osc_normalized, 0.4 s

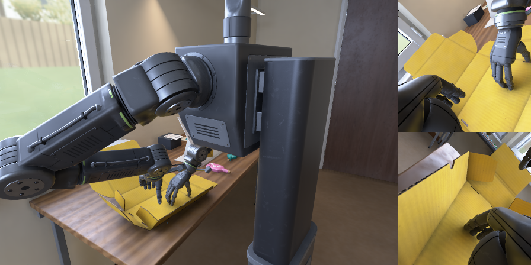R 342 -68 13, 7 1 -100, 9 100 2, 80, tips 13 -7 103, 18 86 105, 3 86 105, -11 86 102, -23 84 88. L 299 86 129, 6 -4 -100, -91 40 -7, 80, tips 13 7 104, 17 -86 105, 4 -85 106, -11 -86 103, -23 -86 87. Base. Camera -269 504 552, 63 -72 -29, -75 -66 -1

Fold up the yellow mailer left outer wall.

[0.000, 0.000, 0.000, 0.000, 0.000, 0.000, -0.63, 0.000, 0.000, 0.000, 0.000, 0.000, 0.000, 0.000, 0.000, 0.000, 0.000, 0.000, 0.000, 0.000, 0.000, 0.000, -0.051, -0.127, -0.035, -0.008, 0.014, 0.098, -0.99, 0.000, 0.000, 0.000, 0.000, 0.000, 0.000, 0.000, 0.000, 0.000, 0.000, 0.000, 0.000, 0.000, 0.000, 0.000, 0.000, 0.000, 0.000]
